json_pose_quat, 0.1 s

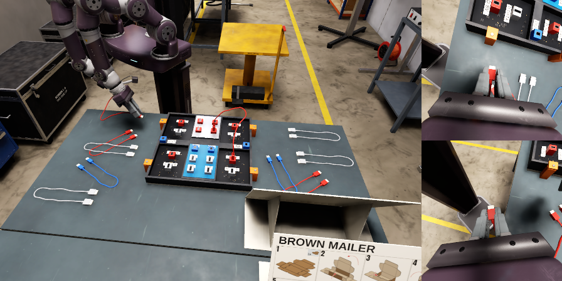R 220 22 105, -49 46 -74, 59 80 11, 17. L 299 213 96, -18 46 -87, 84 53 11, 17. Base. Camera 874 1051 837, -58 -43 -69, -59 81 0
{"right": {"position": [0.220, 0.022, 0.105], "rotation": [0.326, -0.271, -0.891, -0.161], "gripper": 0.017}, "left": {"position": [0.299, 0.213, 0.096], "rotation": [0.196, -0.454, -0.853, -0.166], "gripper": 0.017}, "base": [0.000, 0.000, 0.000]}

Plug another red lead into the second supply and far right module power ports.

{"right": {"position": [0.248, 0.033, 0.146], "rotation": [0.276, -0.189, -0.931, -0.144], "gripper": 0.000}, "left": {"position": [0.329, 0.209, 0.141], "rotation": [0.078, -0.421, -0.895, -0.127], "gripper": 0.000}}
